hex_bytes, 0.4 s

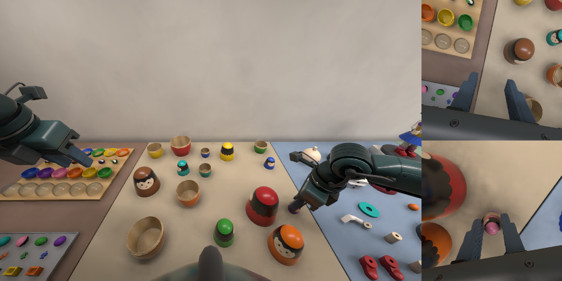R 266 413 241, -12 98 13, 71 -1 70, 27. L -319 236 239, 0 94 33, 100 0 1, 41. Base. Head 0 36. Camera 1256, 0 59 81, 100 0 0

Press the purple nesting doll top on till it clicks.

80A8017BF800800800A79800800800800800800A07800800800800800
